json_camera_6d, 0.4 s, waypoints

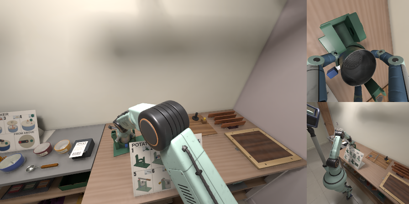R -210 246 755, -17 55 81, 62 -58 53, 76, tips 0 -48 147, 37 22 146, -41 25 147. Base. Camera 731, 0 -85 -53
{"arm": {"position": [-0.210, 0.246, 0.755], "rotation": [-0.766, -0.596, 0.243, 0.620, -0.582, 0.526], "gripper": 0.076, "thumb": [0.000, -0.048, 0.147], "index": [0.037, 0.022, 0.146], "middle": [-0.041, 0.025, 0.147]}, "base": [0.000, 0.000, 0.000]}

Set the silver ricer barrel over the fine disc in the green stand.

{"arm": {"position": [-0.210, 0.247, 0.755], "rotation": [-0.766, -0.596, 0.243, 0.620, -0.583, 0.526], "gripper": 0.085, "thumb": [0.000, -0.052, 0.147], "index": [0.040, 0.024, 0.146], "middle": [-0.045, 0.027, 0.147]}, "base": [0.000, 0.000, 0.000]}
